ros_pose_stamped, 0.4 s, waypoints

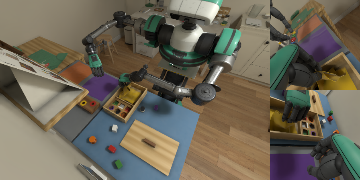R 378 -439 949, 0 -1 -100, 56 83 -1, 21, tips 15 29 125, 21 65 126, 4 65 125, -13 65 122, -28 67 110. L 332 -269 880, 0 -19 -98, 1 98 -19, 0, tips 15 -36 125, 22 -50 125, 4 -48 126, -13 -47 122, -28 -49 109. Base. Camera 794 120 1534, -53 -35 -77, -52 85 -3
right_pose: {position: {x: 0.3784, y: -0.4390, z: 0.9486}, orientation: {x: 0.292, y: 0.956, z: -0.007, w: 0.001}}
right_gripper: {position: 0.0214}
right_thumb: {thumb_x: 0.0148, thumb_y: 0.0287, thumb_z: 0.1246}
right_index: {index_x: 0.0209, index_y: 0.0653, index_z: 0.1259}
right_middle: {middle_x: 0.0039, middle_y: 0.0650, middle_z: 0.1252}
right_ring: {ring_x: -0.0126, ring_y: 0.0653, ring_z: 0.1219}
right_little: {little_x: -0.0278, little_y: 0.0675, little_z: 0.1096}
left_pose: {position: {x: 0.3323, y: -0.2694, z: 0.8805}, orientation: {x: 0.004, y: 0.996, z: -0.094, w: 0.000}}
left_gripper: {position: 0.0000}
left_thumb: {thumb_x: 0.0150, thumb_y: -0.0362, thumb_z: 0.1251}
left_index: {index_x: 0.0219, index_y: -0.0496, index_z: 0.1253}
left_middle: {middle_x: 0.0038, middle_y: -0.0480, middle_z: 0.1261}
left_ring: {ring_x: -0.0128, ring_y: -0.0472, ring_z: 0.1216}
left_little: {little_x: -0.0277, little_y: -0.0491, little_z: 0.1087}
base: {forward: 0.0000, left: 0.0000, turn_left: 0.000}

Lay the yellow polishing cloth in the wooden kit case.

right_pose: {position: {x: 0.3779, y: -0.4391, z: 0.9487}, orientation: {x: 0.292, y: 0.956, z: -0.007, w: 0.003}}
right_gripper: {position: 0.0223}
right_thumb: {thumb_x: 0.0149, thumb_y: 0.0281, thumb_z: 0.1245}
right_index: {index_x: 0.0210, index_y: 0.0652, index_z: 0.1259}
right_middle: {middle_x: 0.0039, middle_y: 0.0646, middle_z: 0.1254}
right_ring: {ring_x: -0.0126, ring_y: 0.0646, ring_z: 0.1219}
right_little: {little_x: -0.0278, little_y: 0.0676, little_z: 0.1096}
left_pose: {position: {x: 0.3338, y: -0.2181, z: 0.8427}, orientation: {x: 0.002, y: 0.989, z: -0.148, w: 0.001}}
left_thumb: {thumb_x: 0.0157, thumb_y: -0.0486, thumb_z: 0.1216}
left_index: {index_x: 0.0206, index_y: -0.0422, index_z: 0.1223}
left_middle: {middle_x: 0.0038, middle_y: -0.0439, middle_z: 0.1237}
left_ring: {ring_x: -0.0128, ring_y: -0.0477, ring_z: 0.1216}
base: {forward: -0.0006, left: -0.0003, turn_left: 0.000}
